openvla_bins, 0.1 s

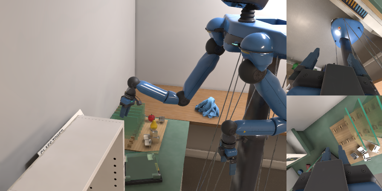R -122 120 1754, -29 88 38, 52 -18 83, 27. L 426 354 1411, 10 90 42, -14 -40 91, 94. Base. Camera 1060, 2 -92 -40

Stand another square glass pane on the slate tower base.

130 126 146 135 115 120 74 128 128 128 128 128 128 255 128 128 128
